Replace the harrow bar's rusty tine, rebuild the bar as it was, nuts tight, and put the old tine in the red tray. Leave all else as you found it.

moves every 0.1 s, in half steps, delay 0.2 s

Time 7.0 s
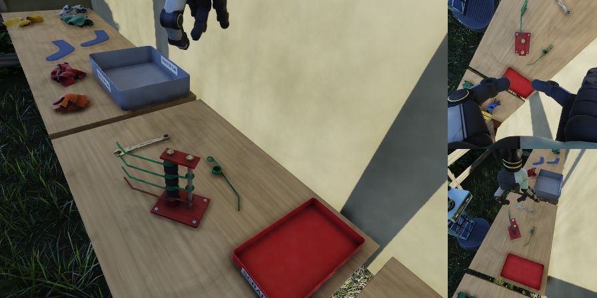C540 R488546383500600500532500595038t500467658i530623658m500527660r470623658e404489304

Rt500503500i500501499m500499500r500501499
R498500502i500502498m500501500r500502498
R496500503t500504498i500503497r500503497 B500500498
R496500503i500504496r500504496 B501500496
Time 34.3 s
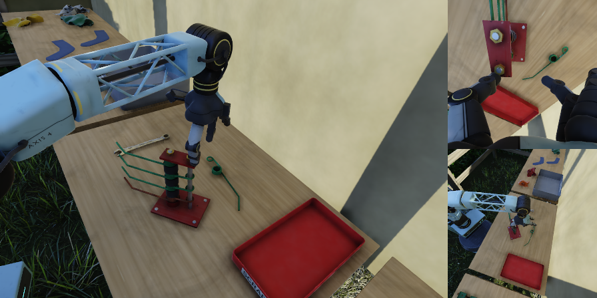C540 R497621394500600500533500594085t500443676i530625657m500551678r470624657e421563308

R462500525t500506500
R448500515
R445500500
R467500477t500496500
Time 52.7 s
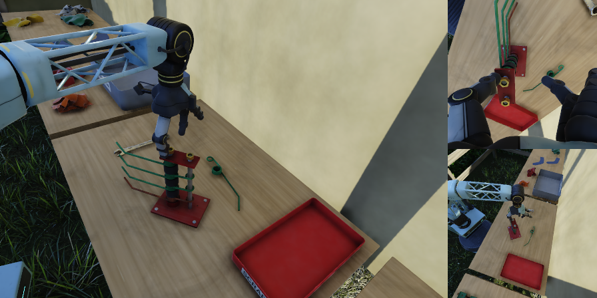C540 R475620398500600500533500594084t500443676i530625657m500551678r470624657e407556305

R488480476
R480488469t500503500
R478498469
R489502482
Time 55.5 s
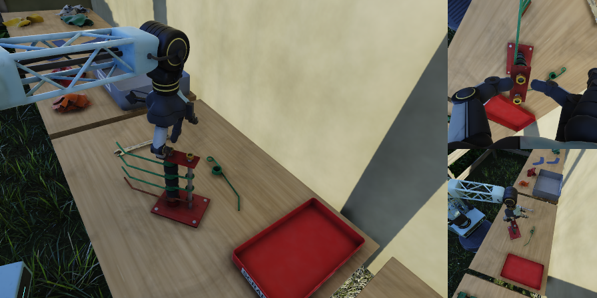C540 R474620389500600503524496597031t500472658i530624657m500526660r470622659e399552298

hold
hold
Rr500504496
Rt500502500m500499501r500503497
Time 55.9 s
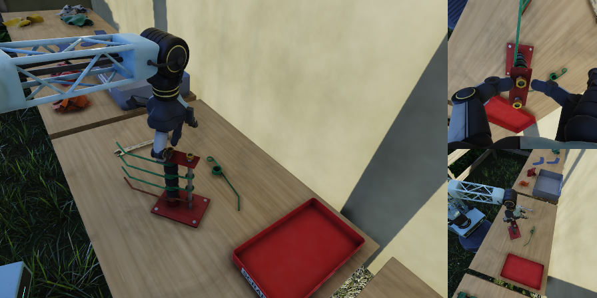C540 R474623389501600504524496597031t500472658i530624657m500526660r470622659e399552298

Rt500505500m500495501
Rm500495500
Rt500504500m500495500r500503497
Rt500503500m500494500
Rt500503500
Rt500503500m500495500
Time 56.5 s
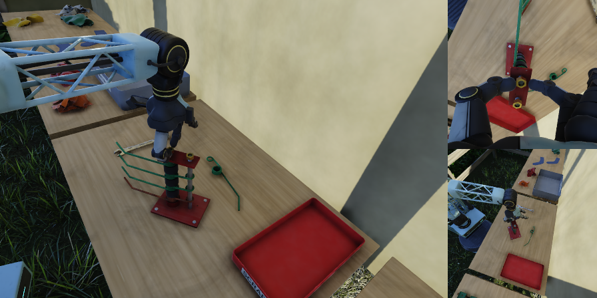C540 R474623389501600504524496597022t500476658i530624657m500521660r470621660e399552298

Rt500498500m500494500
hold
Rt500505497i500499502m500492495r500502498
Rt500512494i500496504m500485490r500499501
Rt500516491i500493506m500479485r500495504
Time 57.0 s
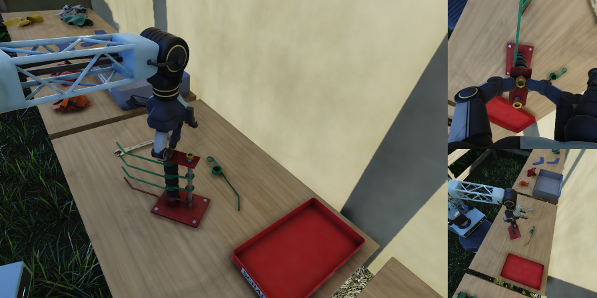C540 R474623389501600504524496597016t500476658i530624657m500515661r470621660e399552298

Rt500514492i500493506m500481488r500493506
R500498500t500516492i500492506m500479488r500492506
R500492500i500492506r500493505
R500476498t500515492i500492506r500495503
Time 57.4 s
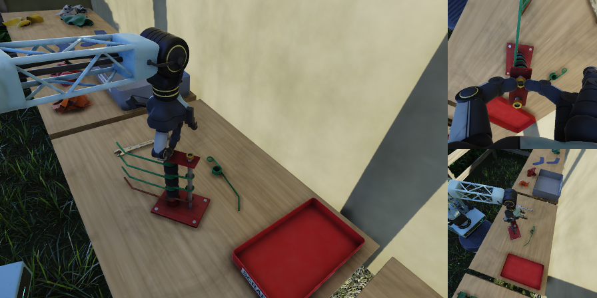C540 R474623389501600504524496597012t500479657i530618663m500514659r470616665e399552298

R501464496500502500500i500492505m500478487
R507466484500510500500i500492505m500478486r500501499
R517476471502518500500i500492505
R529480448502532500500i500492505
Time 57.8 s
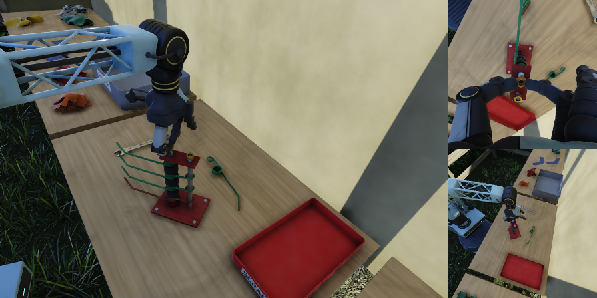C540 R474618389501600504525496597012t500479658i530608670m500514660r470604673e398552298

R538482428504546499500
R544490417504552497500
R545502413504552497500
R541532423504544497500
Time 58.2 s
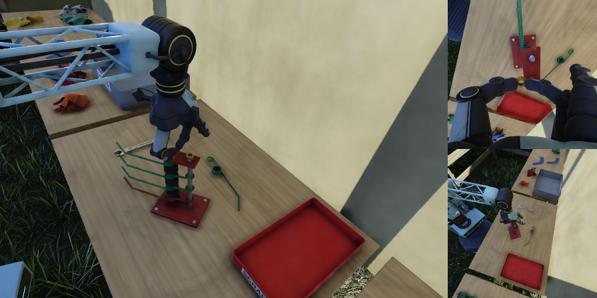C540 R481614377503600506549493587012t500479658i530600675m500514660r470603673e395550295

R535564433504534497500
R527592448502522498500
R520608462500514498500
R517616471
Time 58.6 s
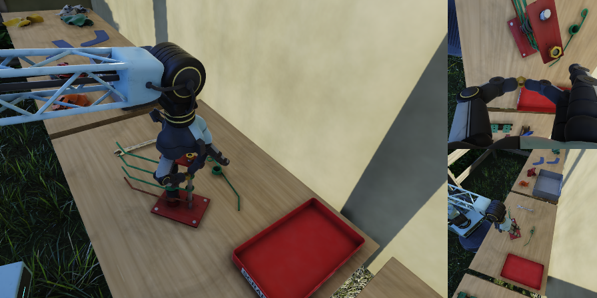C540 R488620363506600507570490570012t500479658i530599675m500514660r470603673e390549290

R512618477
R511618480500502500500e530506495
R511618482
R511614480
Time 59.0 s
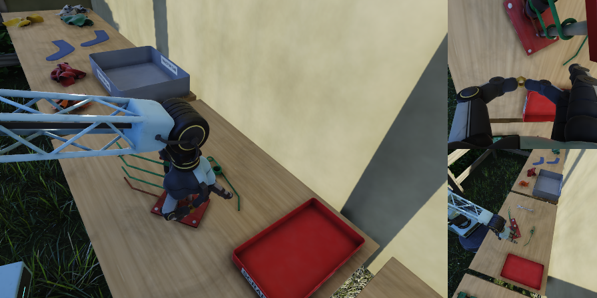C540 R492647356507600507575490566012t500479658i530599675m500514660r470603673e392549290

R507610484
R504590489
R503570493
R500546498
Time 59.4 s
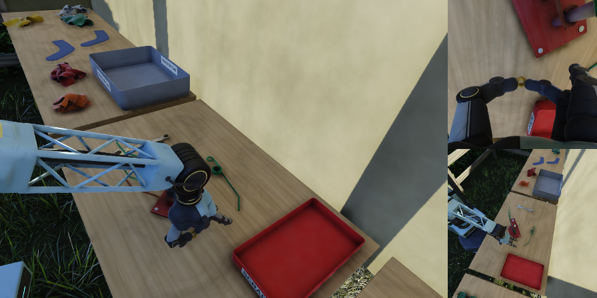C540 R494670352507600507575491565012t500479658i530599675m500514660r470603673e401551290

R500528500
R498512500
hold
hold
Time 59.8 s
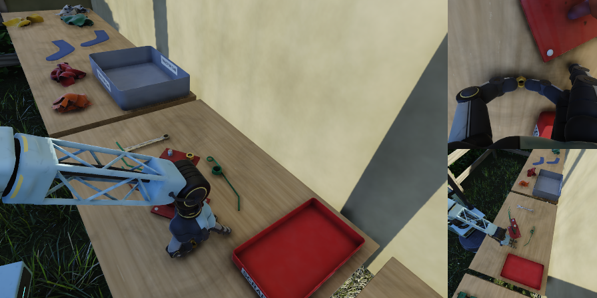C540 R494679352507600507575490565012t500479658i530599675m500514660r470603673e405553291

hold
Rt500511494i500500499m500483491r500504498
Rt500504498i500500499m500494497r500501499
Rt500499500i500501500m500499500r500501500
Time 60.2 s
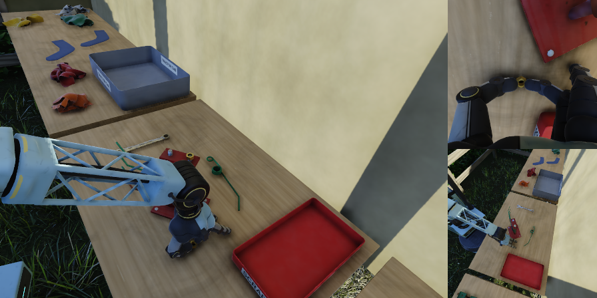C540 R494679352507599507575490565012t500479658i530599675m500514660r470603673e405553291

Ri500501500m500501500r500499501
R500500500t500498500r500496503
R500496500t500498500m500502500
R500476502t500496500i500503499m500505500r500502499
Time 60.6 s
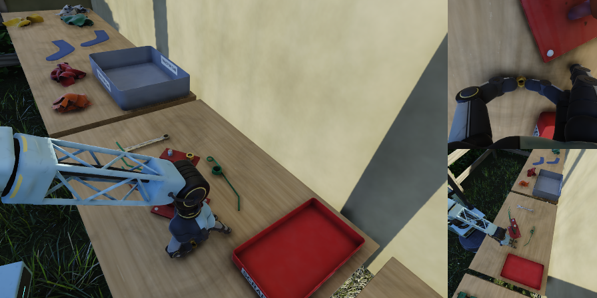C540 R494679352507599507575490565013t500479658i530600674m500515660r470604673e405553291

R505450505500498500500t500494500i500510494m500509500r500510494
R515422514500492500500t500492500i500516489m500511500r500512492
R527406528498486500500i500514490r500516489
R529396539498480502500t500497500r500510493
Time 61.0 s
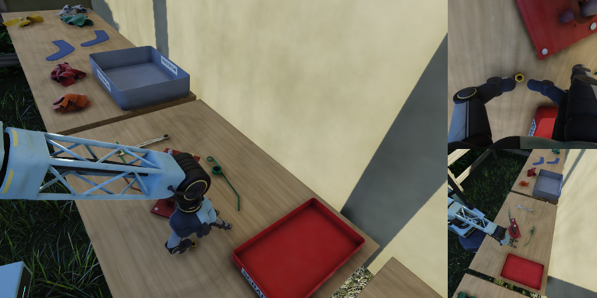C540 R494672353507599507574490566023t500474658i530606672m500521660r470606672e403552290

R529394548496478503500r500511492
R518390554496476503500i500505496r500508493
R504392558498476502500i500505496
R488394559498474502500i500505495r500504496
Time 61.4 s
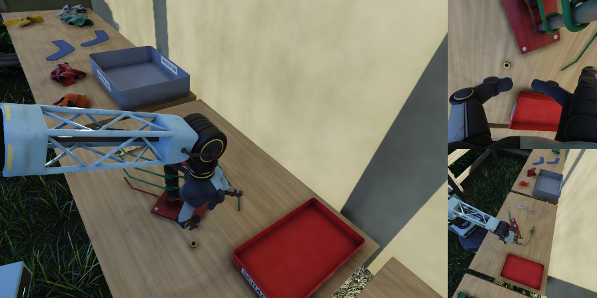C540 R500651361505600506564492576034t500470658i530618663m500527660r470619662e404553291

R476396559496474503500i500505495r500502498
R462402562496476501500i500505496
R454412559498478500500i500503497
R456430549498482502500
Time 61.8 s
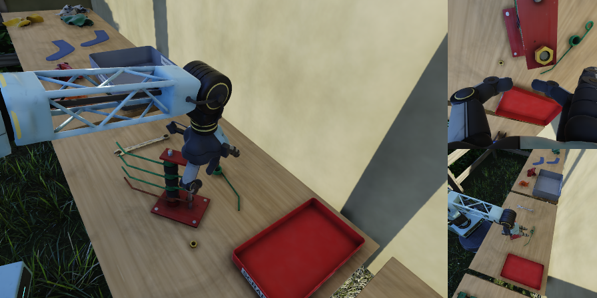C540 R497629373503600505550494587034t500470658i530619662m500527660r470624657e407554295

R464450539498486502500i500505496
R476484525498492502500i500505496
R484508513500496500500
R495514505500498500500i500504496
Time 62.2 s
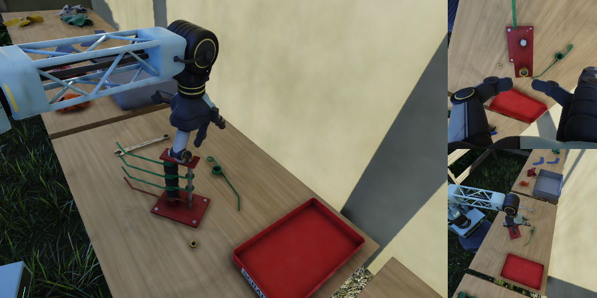C540 R490616382502600504540496592034t500470658i530619662m500527660r470624657e406554298

Ri500502498
hold
hold
R502512502500498502500
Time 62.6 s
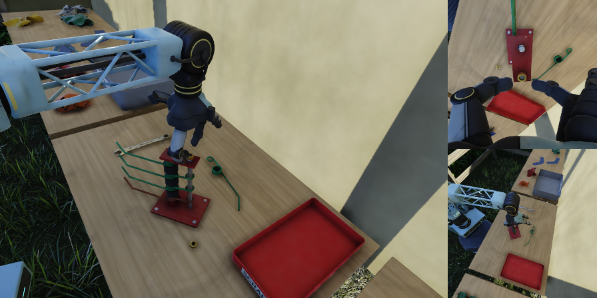C540 R488617384502600504538496593034t500470658i530625657m500527660r470624657e405554299

R503524504t500501500m500499500
R502530502
R500524500
R500514500
hold
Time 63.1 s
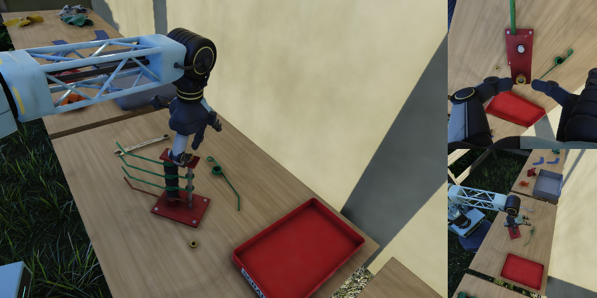C540 R488621384501600504537496593034t500470658i530625657m500527660r470624657e406555299

hold
hold
Rt500503500m500497500
Rt500504500m500495500
Rt500504500m500495500
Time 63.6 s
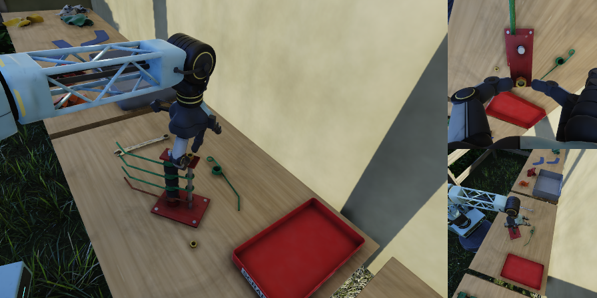C540 R488623384501600504537496593032t500471658i530625657m500526660r470624657e406554299

Rt500504500m500495500
Rt500503500m500495500
Rt500503500m500495500
Rt500503500m500495500
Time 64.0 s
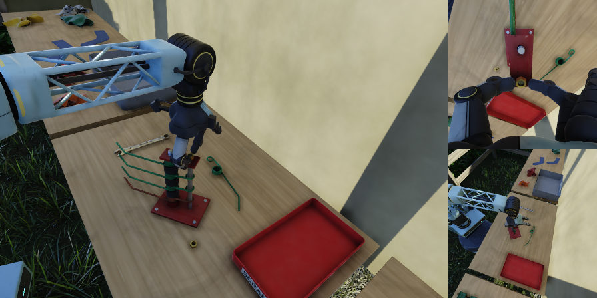C540 R488623384501600504537496593023t500475658i530625657m500521660r470624657e406554299

Rt500504500m500495500
Rt500501500m500499500
Rt500504497i500497503m500492495r500498502
Rt500509494i500493506m500484490r500493506
Rt500514492m500478486
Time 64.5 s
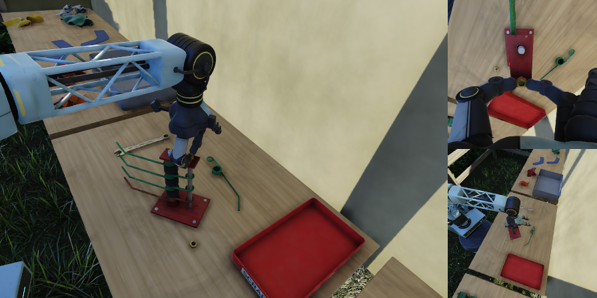C540 R488623384501600504537496593016t500478659i530625657m500516661r470624657e406554299

Rt500513493i500492506r500492506
R500496500t500514493i500492506m500478488r500492506
R500484500i500492506r500492506
R500468502500502500500i500492505r500492505
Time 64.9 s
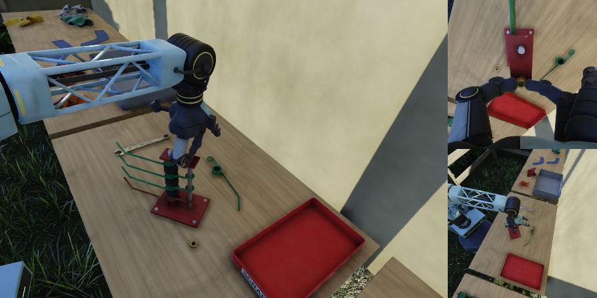C540 R488623384501600504537496593013t500479657i530618663m500515659r470617663e406554299

R501464518502510500500i500492505r500492505e511506506
R504472542502524500500i500492505r500492505e524512520
R505494564500542500500t500514491i500492505r500492505
R506518580500558498500i500492504r500492505
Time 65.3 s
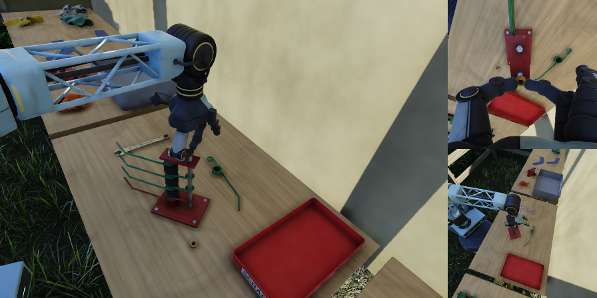C540 R488618386501600504539495592011t500479658i530608670m500513660r470608670e407555299

R507540584502570498500
R505566572504576497500
R504590556504576497500i500496501r500499500
R503608540501574496500
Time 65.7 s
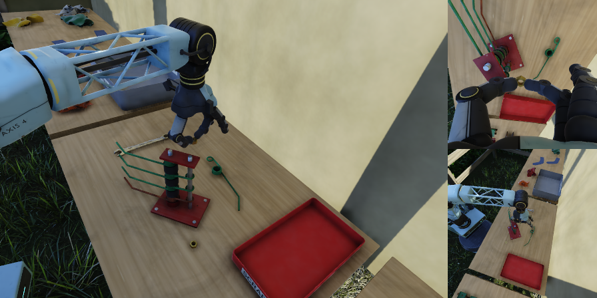C540 R490620401504600504571495570011t500479658i530598675m500513660r470599675e413559309

R503620528501572496500
R501624518501570496500r500498500
R501624514502568498500
R501624516502566498500r500497501
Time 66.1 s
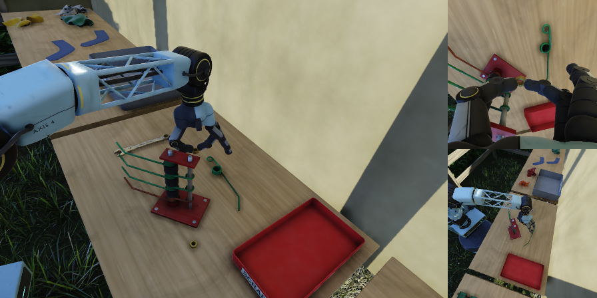C540 R491641410508600501597492524011t500479658i530595676m500513660r470598675e415563318

R501618514501560496500
R499600508501540496500e513520526
R499576504502520498500
R502550500
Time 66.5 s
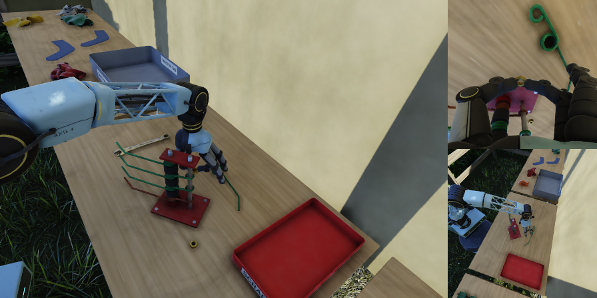C540 R491667413509600497597490477011t500479658i530594676m500513660r470595676e417567326

R498530500502502500500
R500514498
hold
hold
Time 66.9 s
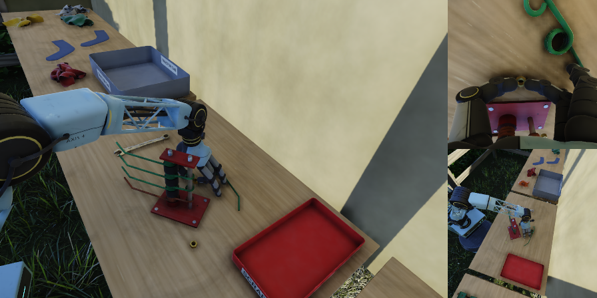C540 R491678414510599497594490468012t500479658i530594676m500514660r470594676e419570329

R500506498t500507497m500488494
Rt500500501m500499500
Rt500499500m500501500
hold
Rt500498499m500502500
R500500500t500498500i500502499m500502500r500502499
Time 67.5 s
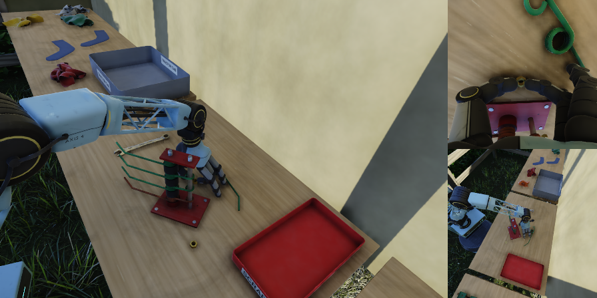C540 R491679414510599497594489468013t500479657i530594676m500515660r470595676e419570329

R500488498500496502500t500494500i500504498m500506500r500504498
R501474496500490502500t500492501i500518491m500510500r500515492
R501464496500488502500t500494501i500520489r500518489
R500462498500490502500t500498501i500516490m500505500r500517490
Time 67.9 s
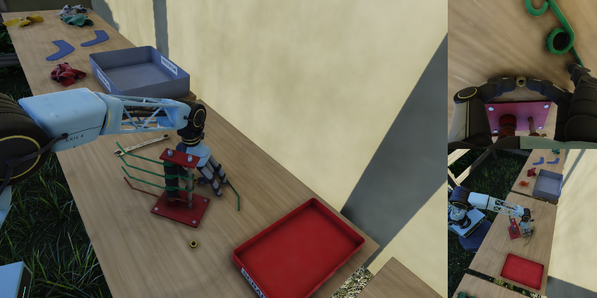C540 R491678414510599497594489469017t500477657i530596675m500517660r470596675e419569328

R498464498500490500500i500514490r500514491
R499464496500490500500i500510492r500510493
R499464496498488500500i500508494r500507494
R502464498498490502500r500504496
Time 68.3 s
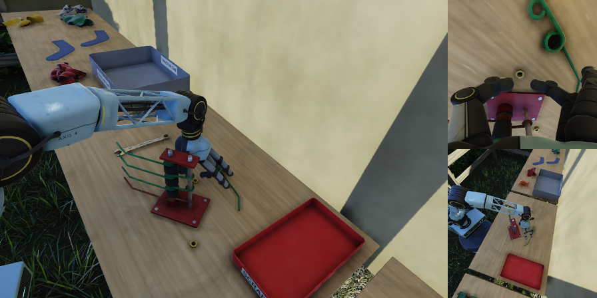C540 R491670413510599498597490477030t500472658i530619662m500525660r470619662e418568326

R500466498500490502500i500502498r500503497
R500470498500492500500
R498482498500494500500
R498494500
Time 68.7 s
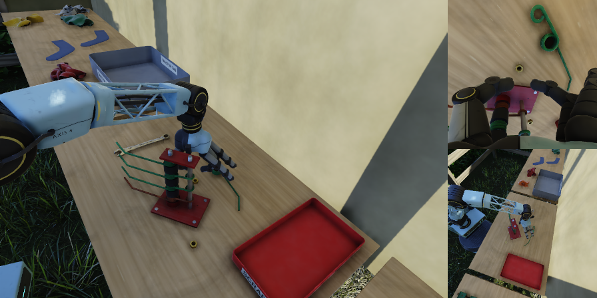C540 R491663413509600499598491484030t500472658i530624658m500525660r470624658e417566324

hold
hold
hold
Rt500493508m500508507
Rt500475518m500528518
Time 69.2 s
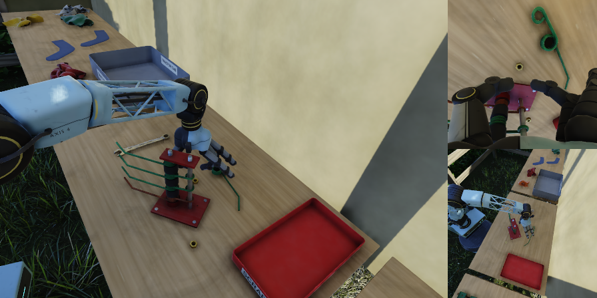C540 R490661413509600499599491486030t500472658i530625657m500525660r470624657e416566323

Rt500451520m500550519
Rt500448512m500555510
Rt500460503
Rt500476497m500519497
